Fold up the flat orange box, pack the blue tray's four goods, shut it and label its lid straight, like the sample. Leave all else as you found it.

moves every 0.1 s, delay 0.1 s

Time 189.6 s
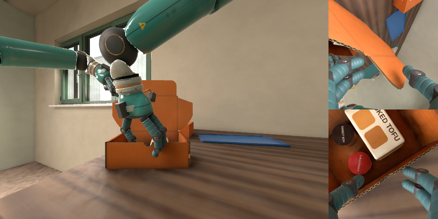C500 R488521319516594530588500453060t500461646i512538646m488538646e542430292 L467475358588547501535434566060t500540645i512462647m488462646e394467289 E500500

L501502499510505500500
R500500501500499500500 L498502499512507500500
L499502499513507500500
Ri500499500 L499502499513507500500
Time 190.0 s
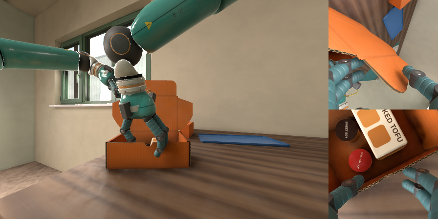C500 R488522319514594531592500461060t500461646i512539646m488538646e545429293 L469476358588547502538426555060t500540645i512462647m488462646e394468289 E500500

L499502498513507500500
L499502497513507501500
L499501496514507501500
L499502495514507500500
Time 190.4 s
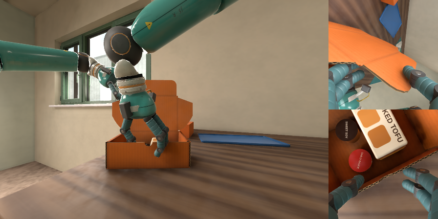C500 R488521319514594531592500461060t500461646i512539646m488538646e545429293 L469476357588547502544417535060t500540645i512462647m488462646e393470289 E500500

L499502495513507500500
L500503495514506501500t500498500
Ri500499500 L500504494516505501500t500498501e491502494
L500504494516505501500e490501492
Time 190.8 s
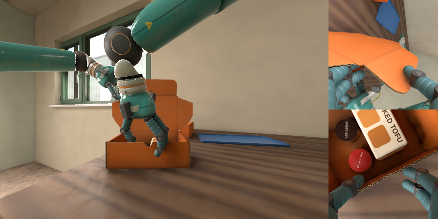C500 R488521319514594531592500461060t500461646i512538646m488538646e545429293 L469477354588547503547413514061t500540645i512462646m488462646e391471287 E500500

L500505494516505502500
L500506494517504502500t500497500
Rt500501499 L501508494518502502500
R500500500 L501509494517501501500i500497500
